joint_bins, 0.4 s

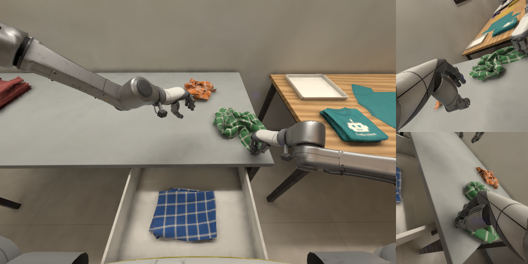R joints 33 78 -62 136 39 -43 39, 494 -251 817, 1 1 -100, 76 65 1, 0, tips 17 45 136, 25 56 136, 6 55 136, -11 51 131. L joints 108 56 -131 115 -23 -20 137, 612 49 948, 21 -21 -96, -68 67 -30, 40, tips 14 -23 134, 25 -79 136, 6 -79 135, -11 -79 131. Torso joints 668. Base. Head 0 49. Camera 133 -1 1364, 66 0 -75, 0 -100 0

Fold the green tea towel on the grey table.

129 129 128 129 129 128 128 0 128 130 128 128 127 128 128 127 128 128 128 128 128 128 128 128 128 128 128 97 128 128 128 128 128 128 128 128 128 128 128 128 128 128 128 128 128 128
